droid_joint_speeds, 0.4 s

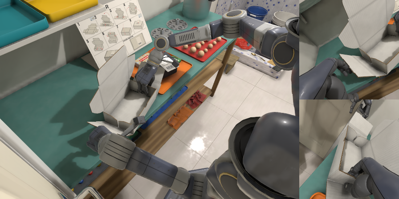R joints 36 74 -104 65 118 -52 -70, 534 -111 850, 1 1 -100, 11 99 1, 0, tips 14 39 124, 23 50 125, 5 54 125, -10 43 55, -22 42 50. L joints -17 12 37 116 18 -92 -18, 450 221 924, 3 -18 -98, -99 10 -5, 52, tips 15 -13 124, 24 -80 126, 6 -80 125, -10 -40 66, -22 -39 60. Torso joints 606. Base. Camera 162 411 1544, 36 -54 -76, -82 -58 2

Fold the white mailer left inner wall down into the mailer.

[0.00, 0.00, 0.00, 0.00, 0.00, 0.00, 0.00, 1.00, 0.000, 0.000, 0.000, 0.000, 0.000, 0.000, 0.000, 0.000, 0.000, 0.000, 0.000, 0.000, 0.000, 0.000, 0.000, 0.13, 0.22, -0.04, -0.19, 0.37, -0.22, -0.56, 0.47, 0.000, 0.000, 0.000, 0.000, 0.000, 0.000, 0.000, 0.000, 0.000, 0.000, 0.000, 0.000, 0.000, 0.000, 0.000, 0.000, 0.000, 0.000, 0.000]
